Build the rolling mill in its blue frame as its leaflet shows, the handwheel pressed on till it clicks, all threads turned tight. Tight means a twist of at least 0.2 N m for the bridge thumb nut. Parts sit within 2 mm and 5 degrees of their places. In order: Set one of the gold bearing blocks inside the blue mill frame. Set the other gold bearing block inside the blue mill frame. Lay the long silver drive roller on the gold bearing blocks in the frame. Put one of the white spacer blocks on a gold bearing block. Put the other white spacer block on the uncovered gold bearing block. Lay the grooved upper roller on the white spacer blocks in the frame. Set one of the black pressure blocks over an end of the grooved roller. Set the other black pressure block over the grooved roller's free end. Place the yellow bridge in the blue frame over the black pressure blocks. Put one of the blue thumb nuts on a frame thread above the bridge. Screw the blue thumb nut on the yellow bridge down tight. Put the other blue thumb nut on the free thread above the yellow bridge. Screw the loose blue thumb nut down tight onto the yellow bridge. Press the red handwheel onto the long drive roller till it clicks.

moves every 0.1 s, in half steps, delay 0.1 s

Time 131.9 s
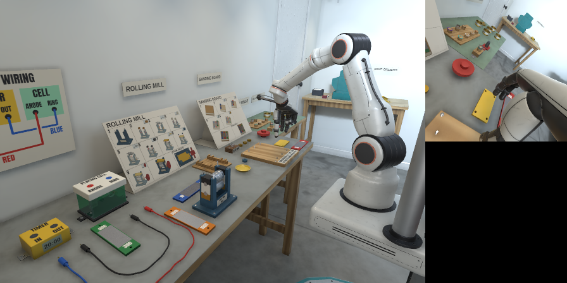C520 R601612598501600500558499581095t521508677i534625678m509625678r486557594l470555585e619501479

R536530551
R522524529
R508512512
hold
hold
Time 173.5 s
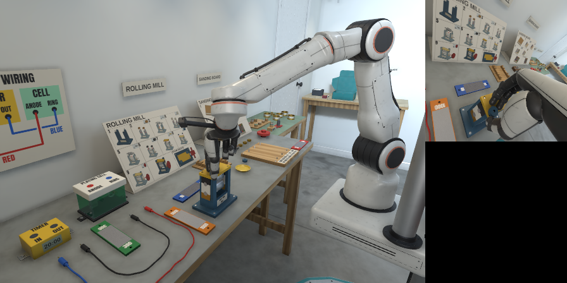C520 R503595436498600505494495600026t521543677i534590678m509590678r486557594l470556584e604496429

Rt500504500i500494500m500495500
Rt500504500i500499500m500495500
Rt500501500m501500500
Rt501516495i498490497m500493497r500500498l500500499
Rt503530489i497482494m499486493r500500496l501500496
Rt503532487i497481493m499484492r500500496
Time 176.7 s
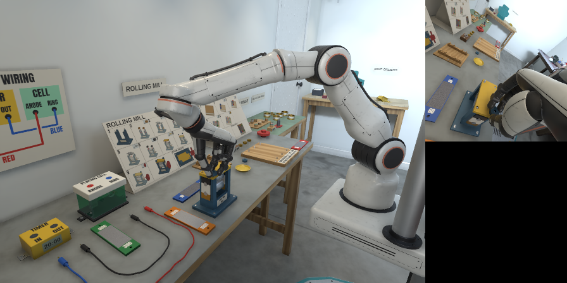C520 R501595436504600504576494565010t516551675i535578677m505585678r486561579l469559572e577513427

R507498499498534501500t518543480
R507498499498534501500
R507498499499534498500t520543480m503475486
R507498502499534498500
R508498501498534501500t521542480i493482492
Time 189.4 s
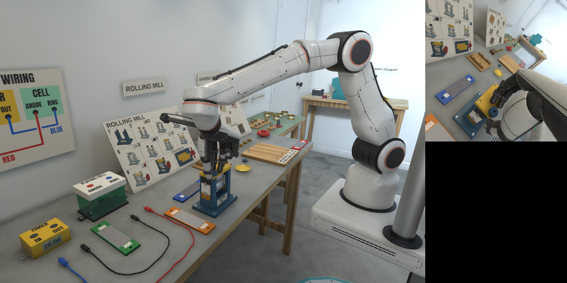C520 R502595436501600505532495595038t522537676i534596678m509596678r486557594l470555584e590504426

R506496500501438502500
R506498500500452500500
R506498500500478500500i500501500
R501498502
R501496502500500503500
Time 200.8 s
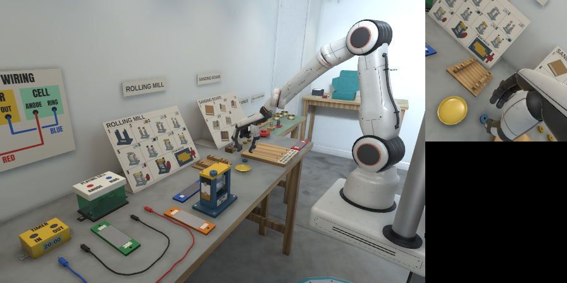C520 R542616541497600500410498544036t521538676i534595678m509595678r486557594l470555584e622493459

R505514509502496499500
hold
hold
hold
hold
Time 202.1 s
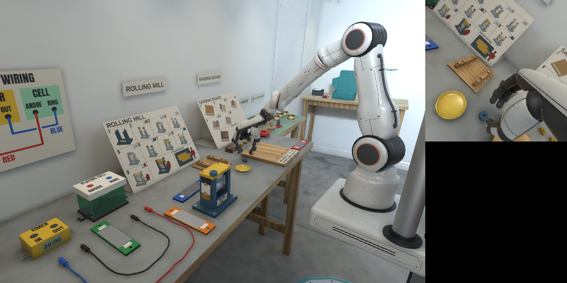C520 R543620543498600501408498540036t521538676i534595678m509595678r486557594l470555584e620495463

R501536486
R501544489
R502538496500498500500
R502524499
R500512500
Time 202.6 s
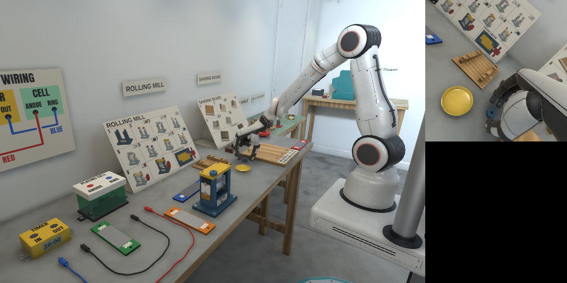C520 R543628541498600501408498539036t521538676i534595678m509595678r486557594l470555584e618496467

R502504499
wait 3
R502502499
R502504499
hold
Rt500499501
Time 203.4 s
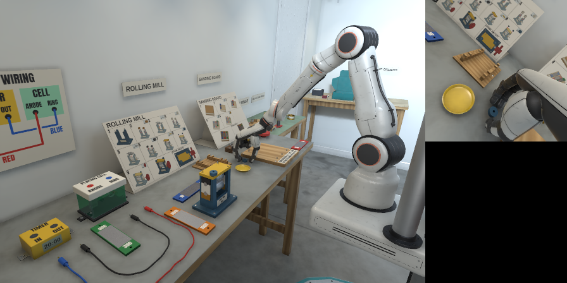C520 R543630541498600501408498539036t521538676i534595678m509595678r486557594l470555584e617497468

hold
hold
Rt500502500i500497500m500497500
Rt500505500i500495500m500495500
Ri500495500m500495500
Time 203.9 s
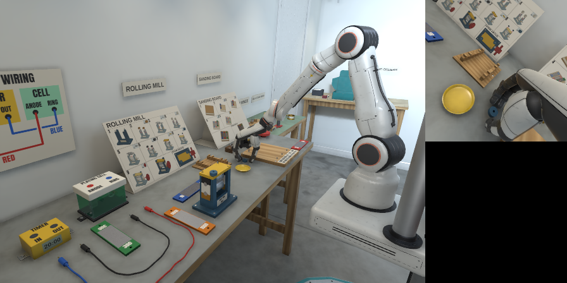C520 R543630541498600501408498539035t521539677i534595678m509595678r486557594l470555584e617497468

R500504500t500505500i500494500m500495500
Rt500506500i500494500m500495500
Rt500507500i500494500m500495500
Rt500508499i500494500m500494500
Rt500510499i500494500m500494500
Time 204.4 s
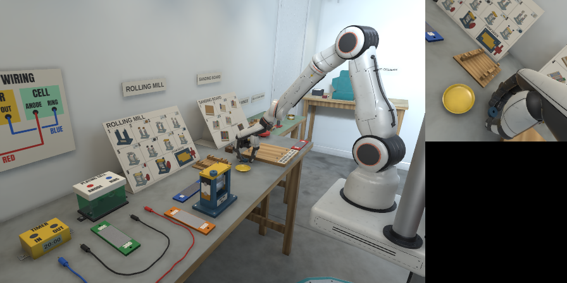C520 R543630541499600500408499539024t521541678i534586678m509586678r486557594l470555584e617497468

Rt500510499i500494500m500494500
Rt500507498i500498499m500499499
Rt501512497i499497498m500497498r500500498l500501498
Rt501516495i499495498m499495497r500500496l501500496
Rt501517495i499494498r500500496l501501496
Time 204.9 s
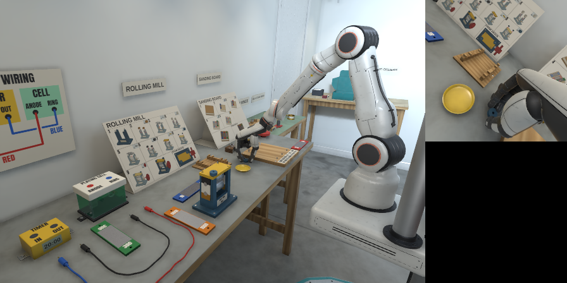C520 R543630541499600500408499539018t521543678i534582678m509583678r486557593l470555584e617497468

Rt501517495i499493498m499493497r500500496l501501496
Rm500493497r500500496l501501496
Rt501516496r500501496
Rr500501496l500501497
R500502500r500501496l500501497
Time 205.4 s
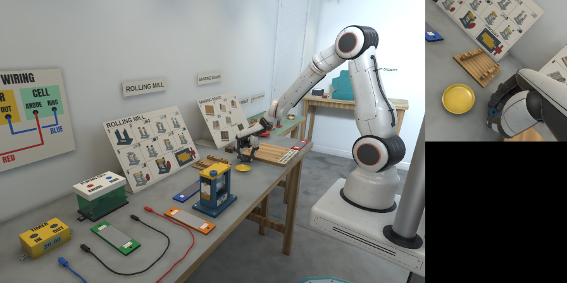C520 R543630541498600501408498539016t521545677i534582678m509583678r486557586l470557578e617497468

R500492500
R499480496r499501496l500501497
R494458484501496502500
R488444471501490502500
R481438453500478500500r500502499l500501499
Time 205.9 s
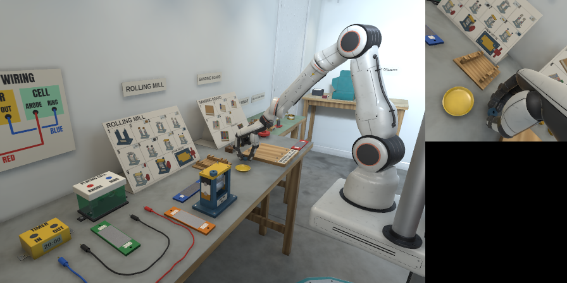C520 R542626540498600501407498538016t521545677i534582678m509583678r486559581l469559573e619495465

R473442439497468500500
R471448433498462501500
R471454433498462501500
R471460433497462500500
R472464434497462500500
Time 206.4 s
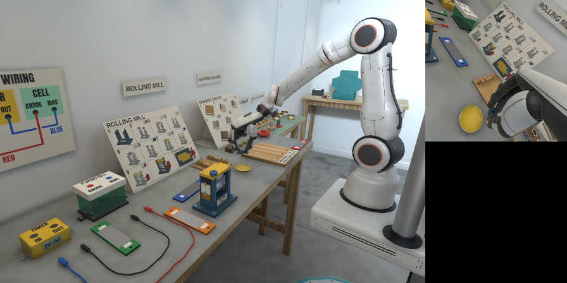C520 R535611524497600501401497510016t521545677i534582678m509583678r486560580l469560572e623492455

R472466434497462500500
R471468436497462500500
R472470437496462501500
R473470439496462501500
R475472437497462500500
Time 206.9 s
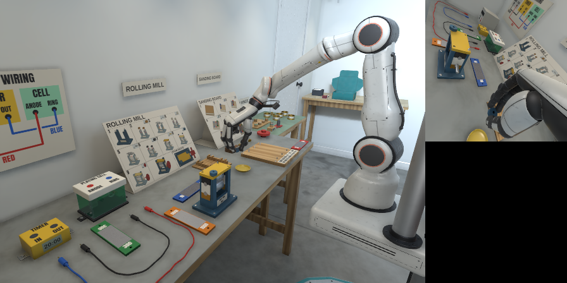C520 R528603508497600500402497478016t521545677i534582678m509583678r486560580l469560572e623492453

R473474436497462500500
R471474436497462500500
R469474434497462500500
R471474433496462501500t502515496i498492497r499501499
R471474430496462501500
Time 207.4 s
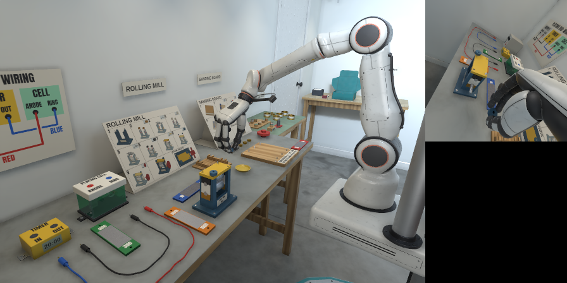C520 R519595489498600498418497442016t521545677i534582678m509583678r486560580l469560572e619493453

R468476427497462500500
R466478424497464500500
R466482424496466498500
R470490428497468500500
R478504447497478500500
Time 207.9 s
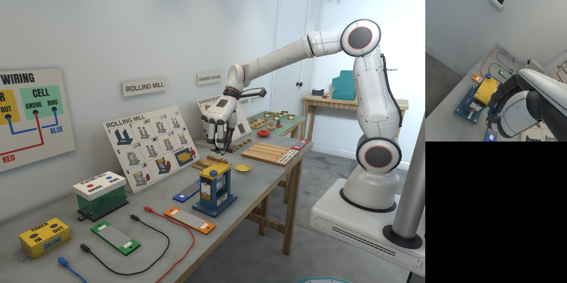C520 R510589469499600496443496418016t522545677i534582678m509583678r485561579l469560572e611494453

R488512468497490500500
R495512485497496500500
Rt501513497i498493498
Rt501511497i498494498m500495497
hold
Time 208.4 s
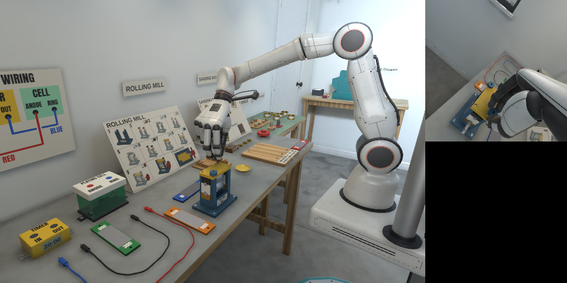C520 R506591461500600496453496412016t522545677i534582678m509583678r485561579l469560572e606496453

Rt501512497m500495498
hold
R504498502
hold
hold
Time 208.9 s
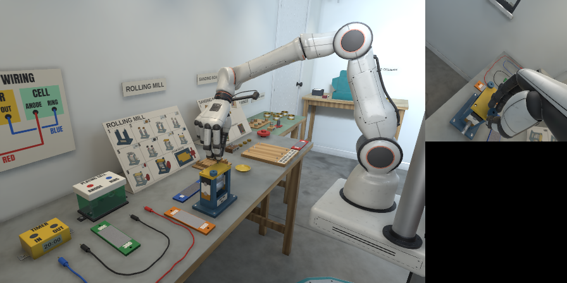C520 R506591461500600495453496412017t522544677i534582678m509583678r485561579l469560572e606496453

hold
R503500500
R503504500
R503506500
R502506499
R503504500
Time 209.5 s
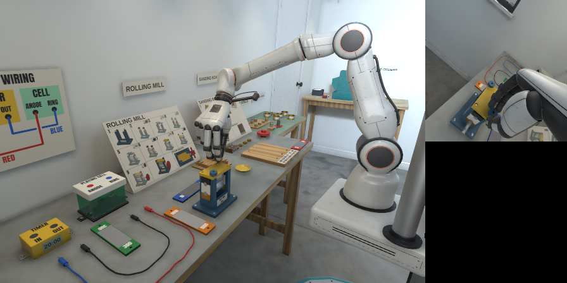C520 R506592461500600495453496412017t522544677i534582678m509583678r485561579l469560572e606496453

R503504500
R503502500
R503502500
R503500500501500502500
hold
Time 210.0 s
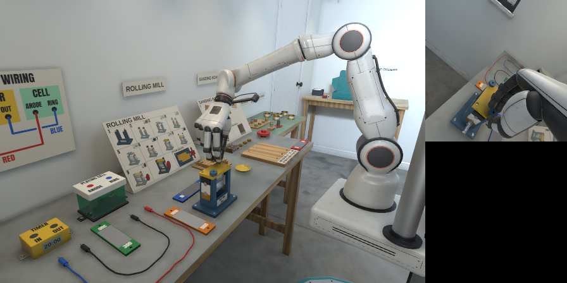C520 R506593461500600495453496412017t522544677i534582678m509583678r485561579l469560572e606496453

hold
Rt500514497i499492498m499493498
R503498500500502500500t500516496i498492497m499493497
R503500500500516500500
R501502502498530501500t501515496i498492497
R501500502498536501500m500493497
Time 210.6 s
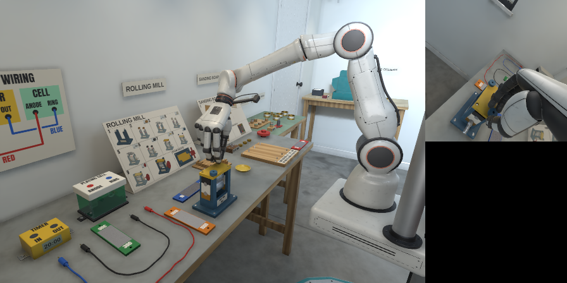C520 R507594461500600496448496415016t521545677i533582678m509582678r485561579l469560572e607496452

R501500502501536502500
R503500500501536502500
R503500500500536503500
R503500500500536503500
R503500500501536502500
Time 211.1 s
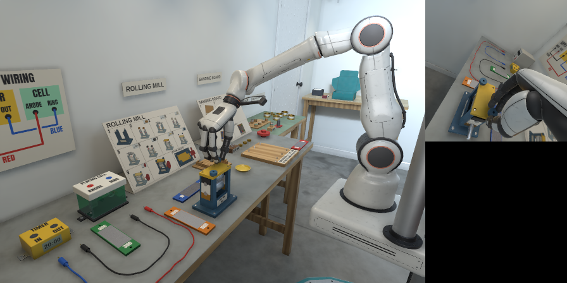C520 R506594461498600496422496438016t521545677i534582678m509583678r485561579l469560572e617492448

R503500500501536502500
R503500500501536502500
R501500502501534502500
R503500500501532502500
R503498500501520502500
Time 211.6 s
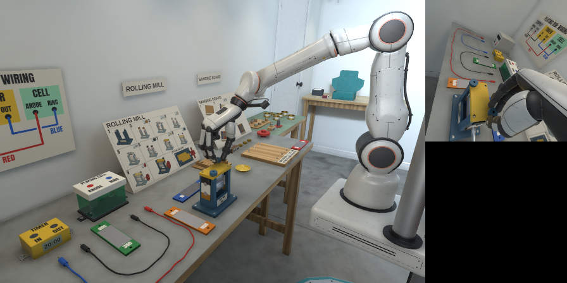C520 R506594461497600497405496468016t521545677i534582678m509583678r485561579l469560572e626491443

hold
R501500502
hold
Rt501511497i499494498m500494497
Rt500504499i500498499m500498499
Rt500499500i500501500m500501500
Rt500499500i500501500m500501500
Rt500498500i499502500m500502500
Rt500498500i500502500m500502500
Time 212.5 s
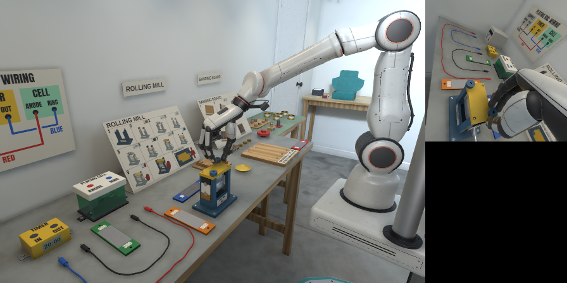C520 R506594461496600498403496476020t521543677i534584678m509584678r485561579l469560572e629490442

Rt500495500i500507500m500507500r500499502l500499502
Rt500492500i500512500m500511500
Rt500494500i500511500m500510500r500497508l501497507
Rt500497499r500498506l502496506
Rl501498507
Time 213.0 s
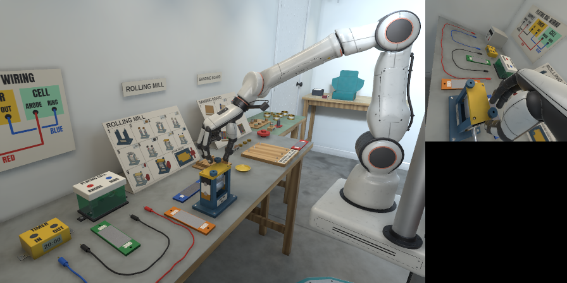C520 R506594461496600498403496476040t521535677i534596678m509596678r485558585l469557577e629490442

Rr500500503l501499506
Rr500500503l500501504
Rr500500503l501500503
Rr500500503
Rr500500503
hold
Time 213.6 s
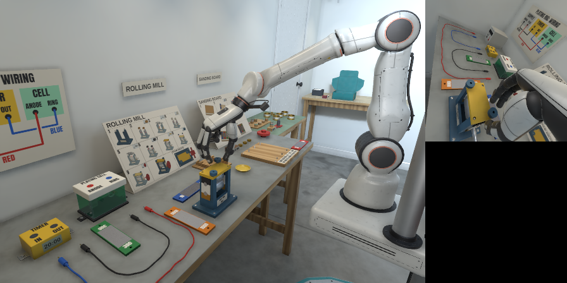C520 R506594461496600498403496476040t521535676i534597678m509597678r486558592l470555585e629490442

R500498500r500499502
R493498498
R483498493
R483498480500500503500
R485498468t501501500
R477498470t501505500
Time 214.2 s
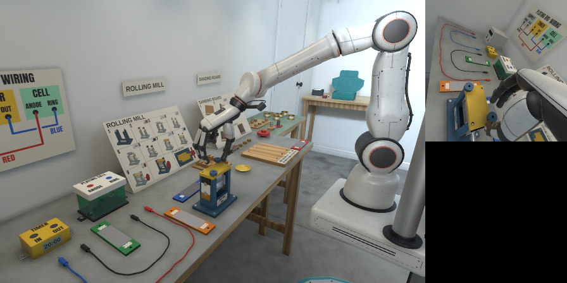C520 R504594460496600498403496476043t520533677i534597678m509597678r486557594l470555585e627490442

R464498486t501507500
R463498509t499509499
R470498529t497508499
R487498543501500502500t493506499
R508500546t492500500
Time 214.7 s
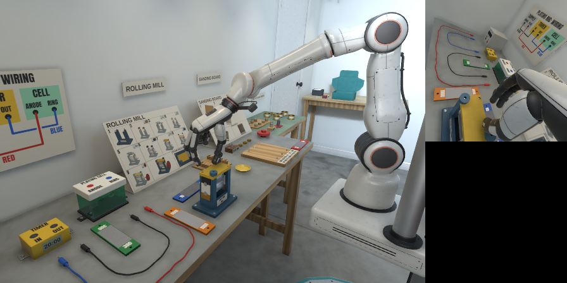C520 R495594456496600498403495477036t527540676i534597678m509597678r486557594l470555585e620491443

R529500533t493495500
R541500517t495492501
R543500495t498490501
R536500474t501490502
R518500460t505493501
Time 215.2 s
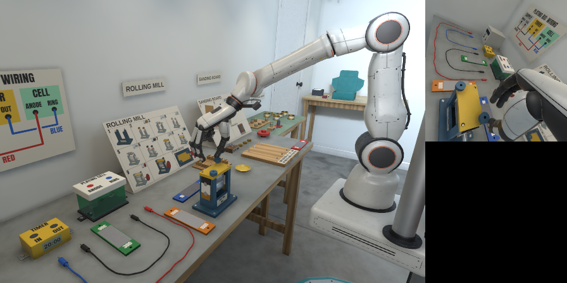C520 R501594463495600498403494476036t515540676i534597678m509597678r486557594l470555585e624491443

R499500459t507497501
R477500470t507502500
R463498485t506505500
R461498507t503509499
R468498527t499510499
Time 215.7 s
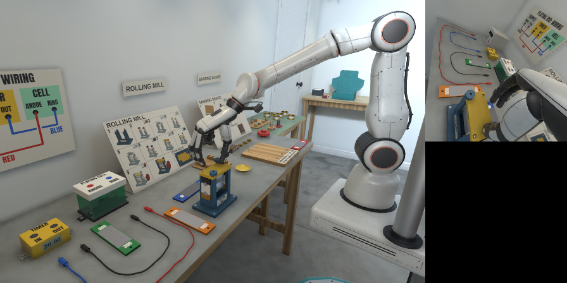C520 R499594455496600498403496476049t524527678i534597678m509597678r486557594l470555585e624491442

R486498542t495509499
R505498549t489506499
R526496539t486499500
R541500520t489492501
R546500495t493488502
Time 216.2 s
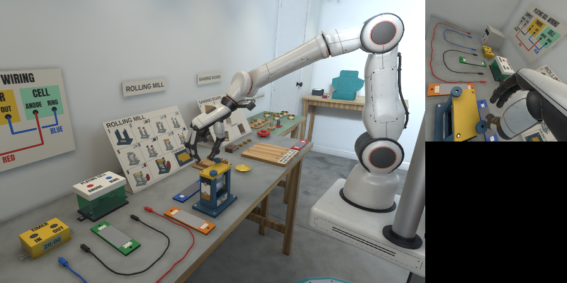C520 R496594462495600498403495477029t526547675i534597678m509597678r486557594l470555585e621491444

R537500476t498487502
R517500462t503490502
R496500459t506495501
R478500469t508500500
R464500483t508506500
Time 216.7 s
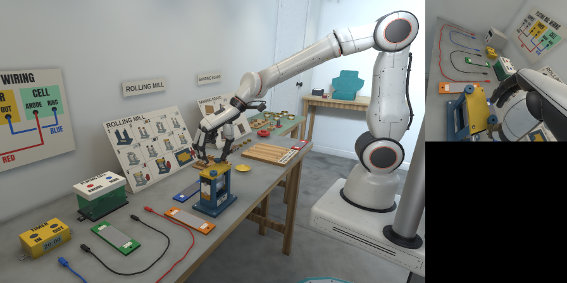C520 R503594458495600498403495476047t513529677i534597678m509597678r486557594l470555585e627490442

R461500507t505510499
R467498529t500513499
R486496542t495512498
R505496549
R525496542t486500500
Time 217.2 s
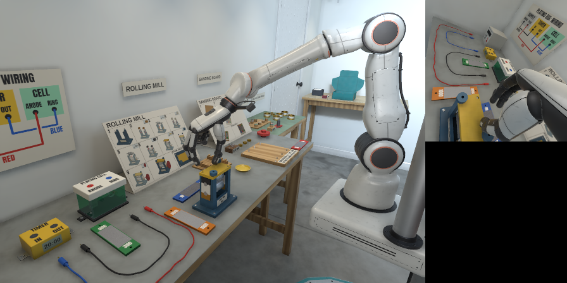C520 R495594457496600497403496477041t534535677i534597678m509597678r486557594l470555585e620492444

R541500520t489494501
R544500493t492488502
R536500474t498487502
R518502463t503488502
R499502459499500498500t507492502
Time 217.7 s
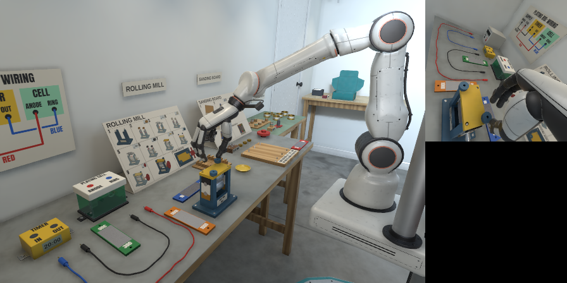C520 R503593461495600498403494477037t512539675i534597678m509597678r486557594l470555585e626490442

R477502467t509498502
R464502483t508504501
R461500507t505509500
R468498527t501512499
R486496542t495512498
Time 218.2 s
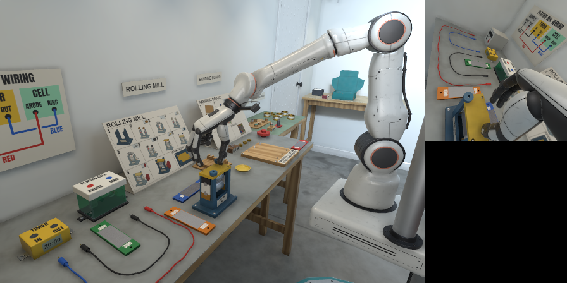C520 R497594455496600497403496477049t527526678i534597678m509597678r486557594l470555585e622491443

R505498549t490510498
R523496541t487502499
R539498524t487494501
R544502496t490487502
R541504477t494485503
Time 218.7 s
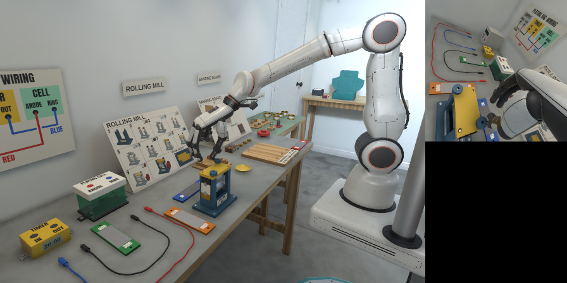C520 R499593463495600497403494477027t521549674i534597678m509597678r486557594l470555585e622491444

R540508482t500483503
R534510497t504488503
R521506506t505497501
Rt505502500
Rt504505500
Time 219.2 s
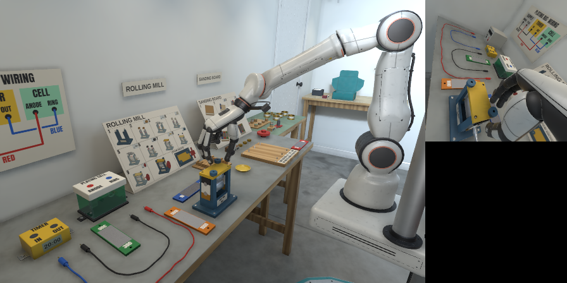C520 R507595461495600498403494477045t517531677i534597678m509597678r486557594l470555585e630490441

hold
Rt501504500i500496500m500497500
Rt501507500i500494500m500494500
Ri500494500
Rt500506500i500494500m500494500
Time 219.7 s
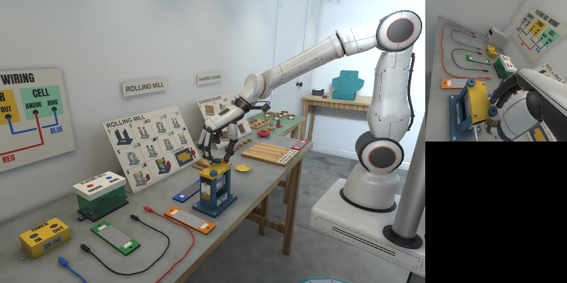C520 R507595461495600498403495477035t521538677i534594678m509594678r486557594l470555585e629490441

Rt500505500i500494500m500494500
Rt500505500i500494500m500494500
Rt500506500i500494500m500494500
Rt500506499i499499499m500499499
Rt500509497i499494498m499495497r500500499
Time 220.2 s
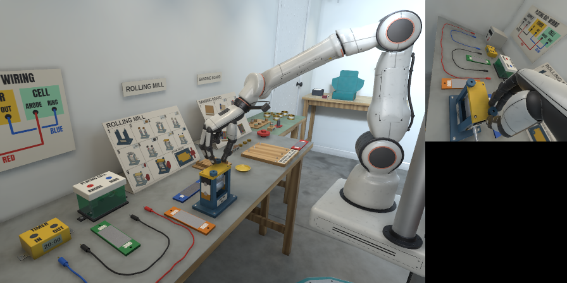C520 R507595461495600498403495477020t522546677i534587679m509587679r486557594l470555585e629490441

Rt502526491i497486495m499487494r500501497l500501497
Rt505540482i496477491m499478490r500500496l501500496
Rt506545479i495475490m499477489r500500496l501501496
Rm498477489r500500496l501501496
Rr500500496l501501496
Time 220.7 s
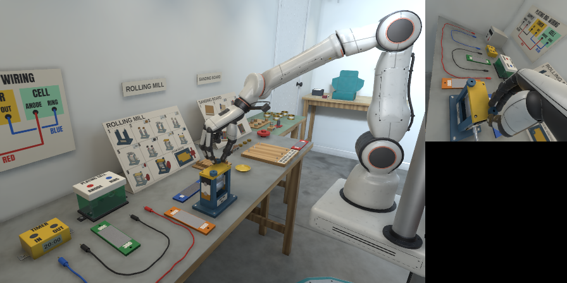C520 R507595461495600498403495476015t521549676i534585678m510585678r486557591l470556582e629490441

Ri496475490r500501496
Rr500501496l500501497
hold
R501496502500504500500r500501496l500501497
R501496502500516500500
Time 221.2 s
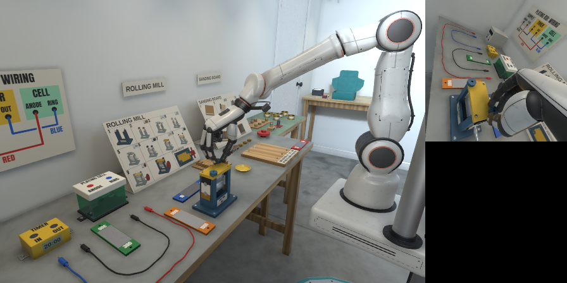C520 R507595461495600498403495476011t522551676i535583678m507584677r486558584l470558576e629490441

R500496500500530500500t504543480i494478491r500501497l500501497
R502496499500538500500
R502496499501538502500r499502498
R501496502501534502500
R501496502501530502500
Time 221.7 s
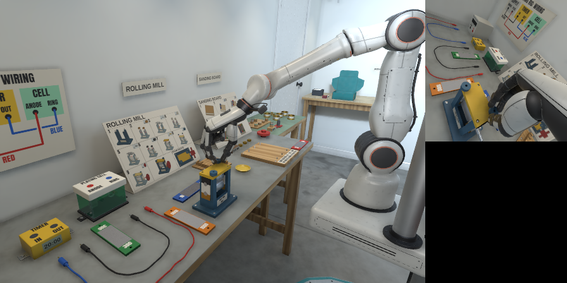C520 R507595460495600499400495502012t518550676i534582677m507585678r486559580l469559573e634490439

R501496502500528500500t511543480m500475487r500502499
R501496502500530500500
R501496504500532500500
R501496504500532500500t515543480i496481492
R501496504500532500500
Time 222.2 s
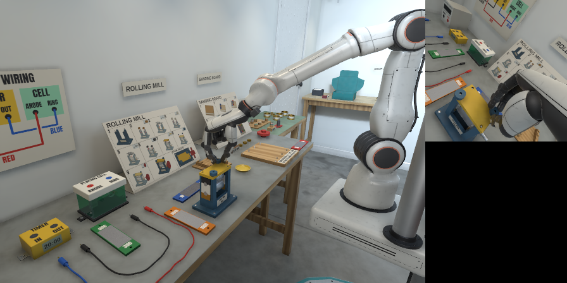C520 R507595460495600500404495529011t514551675i534580677m505587678r486561579l469559572e637490439

R501496504500534500500
R500496503500536500500
R500496503502548499500t516541481i493482492m502474487
R500496503502558499500
R500498506502564499500t509539481i494481491m503473486
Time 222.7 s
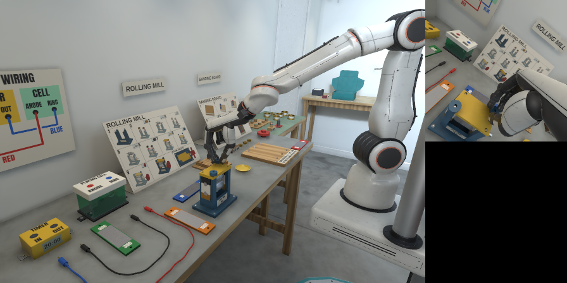C520 R507595460495600501420495560008t521554675i535579677m504586678r486561579l469559572e634490439

R502498506502568499500
R502504506500572497500t503537482i497486494m504471484
R504508505500572497500t501534483i496486494m502474487
R507508505499570496500m503475488
R508510503499568496500
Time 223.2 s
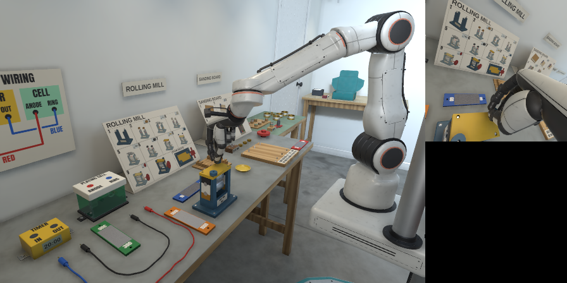C520 R506594459495600504464494593000t525560673i533573675m501583677r486561579l469559572e619492437

R507512502499544496500
R510512502499518496500
R511512501t505534483
R511512501497502497500t505530486i498489495m500477490
Rt504527488i498491496m500479491r500500501
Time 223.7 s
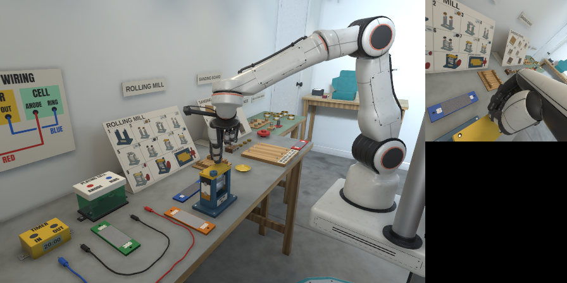C520 R505593460498600506501494600000t521560673i532573675m508586678r486561579l469559572e608494435

Rt503518492i499497498m500485493r500499502l501499502
Rt501497499i501510501m500498497r500498505l501499505
Rt500480503i500518502m500508499r500495509l502496508
Rt499477503i501521503m500510500r500497511l501497509
Rt498474505i500515503m500511502
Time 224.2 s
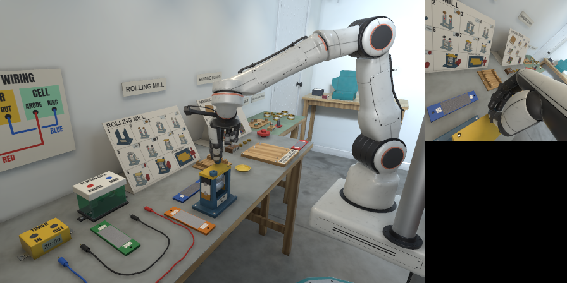C520 R506593460498600506502494600002t522559673i533577675m509587677r486559583l469558576e608494435

Rt499488502i500507501m500504501r500501505l500500504
Rt500497501i500501500
Rm500499500
Rt500501500m500499500
hold
Rt500501500
hold
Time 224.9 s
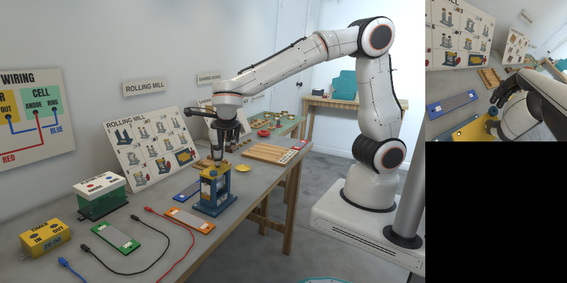C520 R506594460499600505502495600039t521536677i534595678m509596678r486557594l470555584e607495435

Rt500502500
R505502503
R507504505
Rt500502499
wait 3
Rt500501500i500498500m500497500
Rt500503500i500496500m500495500
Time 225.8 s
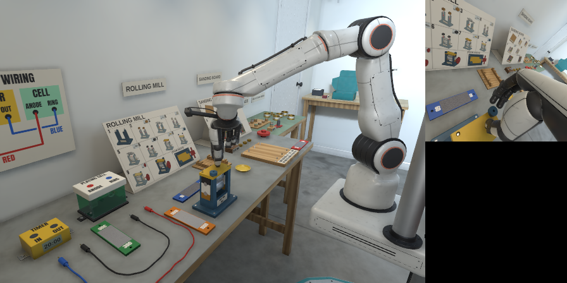C520 R507595460499600505502495600037t522538676i534595678m509596678r486557594l470555584e608494436

Ri500496500m500495500
Rt500504500i500496500m500495500
Ri500496500m500495500
Rt500503500i500496500m500495500
Rt499504500i500495500m500499499
